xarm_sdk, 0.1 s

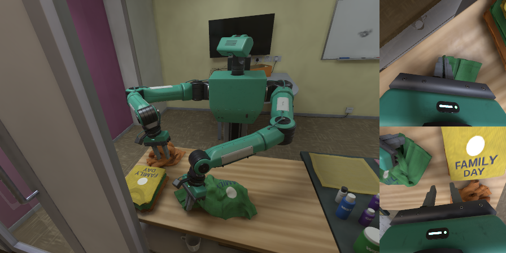R 602 -291 958, 0 18 -98, 0 -98 -18, 36. L 740 -139 836, 22 -22 -95, -70 -72 1, 3. Base. Camera 1184 41 1458, -83 -28 -48, -28 96 -7
right.set_servo_cartesian([602.3, -291.5, 958.0, -169.6, 0.2, 0.3])
right.set_gripper_position(275)
left.set_servo_cartesian([740.2, -139.4, 835.6, 179.7, -18.1, -44.1])
left.set_gripper_position(25)
base.move(0.0, 0.0, 0.0)

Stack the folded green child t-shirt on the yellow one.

right.set_servo_cartesian([601.9, -291.2, 958.5, -169.6, 0.2, 0.3])
left.set_servo_cartesian([742.7, -132.8, 853.3, 179.7, -18.2, -44.0])
left.set_gripper_position(47)
base.move(0.0, 0.1, 0.0)
